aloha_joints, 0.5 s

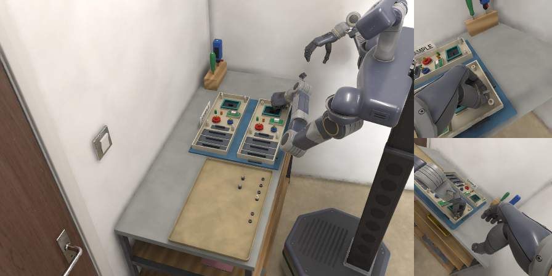R joints 89 47 -36 105 89 -108 -31, 353 -387 231, 11 22 -97, 84 50 21, 66, tips 14 6 125, 21 87 126, 4 87 125, -12 88 122, -28 89 109. L joints -28 41 -48 69 -4 -71 88, 455 -230 26, 4 -37 -93, -100 -8 -1, 0, tips 15 -36 124, 16 -57 126, 7 -44 68, -10 -40 60, -21 -40 54. Torso joints 589. Base. Camera -84 1281 1228, 41 -63 -66, -86 -51 -5
[-0.484, 0.712, -0.840, 1.208, -0.075, -1.243, 1.531, 0.00, 0.015, -0.036, 0.124, 0.016, -0.057, 0.126, 0.007, -0.044, 0.068, -0.010, -0.040, 0.060, -0.021, -0.040, 0.054, 1.553, 0.819, -0.632, 1.836, 1.549, -1.877, -0.533, 0.69, 0.014, 0.006, 0.125, 0.021, 0.087, 0.126, 0.004, 0.087, 0.125, -0.012, 0.088, 0.122, -0.028, 0.089, 0.109, 0.589, 0.000, 0.000, 0.000]

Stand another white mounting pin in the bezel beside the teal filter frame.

[-0.492, 0.755, -0.814, 1.257, -0.045, -1.324, 1.497, 0.00, 0.016, -0.041, 0.123, 0.017, -0.052, 0.125, 0.007, -0.044, 0.067, -0.010, -0.041, 0.060, -0.021, -0.040, 0.053, 1.553, 0.820, -0.632, 1.836, 1.549, -1.877, -0.532, 0.69, 0.015, 0.006, 0.125, 0.021, 0.087, 0.126, 0.004, 0.087, 0.125, -0.012, 0.089, 0.122, -0.027, 0.090, 0.109, 0.589, 0.000, 0.000, 0.000]
